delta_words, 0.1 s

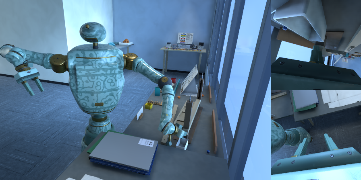R -527 362 926, 45 88 -15, -33 1 -94, 56. L 323 667 999, 69 54 48, -58 1 82, 0. Base. Camera 744, 1 35 94, 100 -2 0

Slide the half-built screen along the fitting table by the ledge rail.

R away 1 L right 3 away 6 tipaway 0 open 1 B500500500
